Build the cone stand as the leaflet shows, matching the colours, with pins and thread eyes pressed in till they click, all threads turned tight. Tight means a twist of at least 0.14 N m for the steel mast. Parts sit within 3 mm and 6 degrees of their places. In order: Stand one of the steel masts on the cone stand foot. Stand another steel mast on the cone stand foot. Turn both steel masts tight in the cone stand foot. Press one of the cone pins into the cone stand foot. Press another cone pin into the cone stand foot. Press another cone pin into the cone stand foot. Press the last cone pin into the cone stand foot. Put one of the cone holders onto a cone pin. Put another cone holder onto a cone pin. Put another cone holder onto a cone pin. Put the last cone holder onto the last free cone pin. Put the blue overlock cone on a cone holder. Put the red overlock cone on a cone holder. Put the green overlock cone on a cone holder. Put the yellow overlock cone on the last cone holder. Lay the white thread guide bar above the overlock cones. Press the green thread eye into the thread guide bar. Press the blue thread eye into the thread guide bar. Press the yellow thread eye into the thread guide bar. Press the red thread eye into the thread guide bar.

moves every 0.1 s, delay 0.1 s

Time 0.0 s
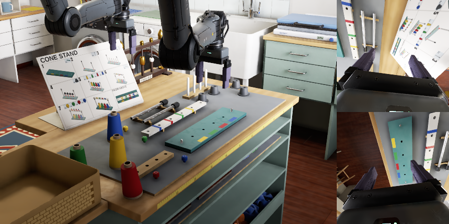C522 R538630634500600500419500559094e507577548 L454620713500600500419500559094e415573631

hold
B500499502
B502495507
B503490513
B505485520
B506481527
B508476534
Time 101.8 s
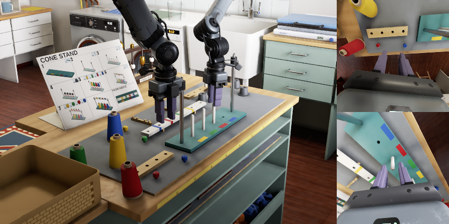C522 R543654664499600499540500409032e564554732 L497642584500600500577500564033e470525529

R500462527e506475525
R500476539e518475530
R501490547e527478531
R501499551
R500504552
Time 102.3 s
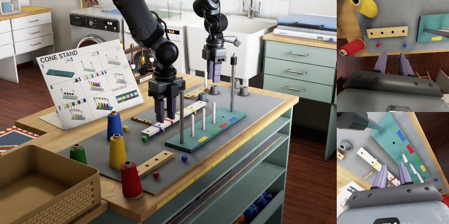C522 R543640683499600499540500409032e575542747 L497642584500600500577500564033e470525529

R499505551
R500506551
R500506551e526484514
R500505551
R499505551
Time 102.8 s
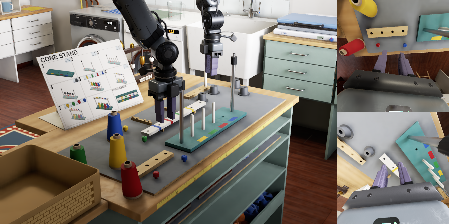C522 R544643714499600499541500409032e592534756 L497642584500600500577500564033e470525529

R500505551
R500505551
R500505551
R500505551
R500505550501500499500e502494502
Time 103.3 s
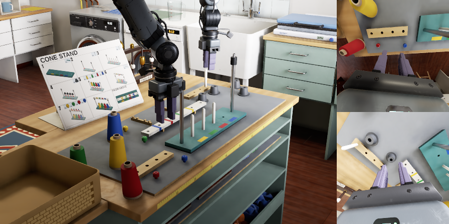C522 R544646740499600499541500409032e600530759 L497642584500600500577500564033e470525529

R500505551e498495501
R499506550e497498500
R500508549e493500499
R500510546e490505497
R499513534e491509495
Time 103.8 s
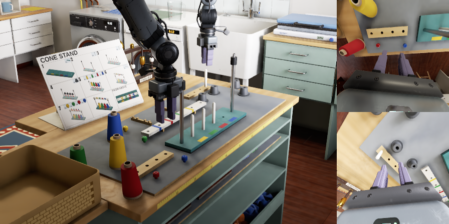C522 R544650768500600500541500409032e597530758 L497642584500600500577500564033e470525529

R500516520e490510495
R501511509
hold
hold
hold
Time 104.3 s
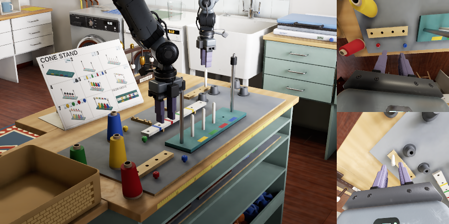C522 R544654776500600500541500409032e594533757 L497642584500600500577500564033e470525529

R500508499
R500516500
R500523499
R500525499
R500522499
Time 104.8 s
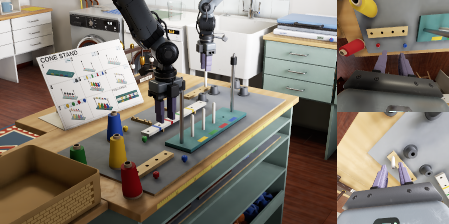C522 R544662776500600500540500409032e590539754 L497642584500600500577500564033e470525529

R500516500
R500508500
R500503500
hold
R500500500500500500468
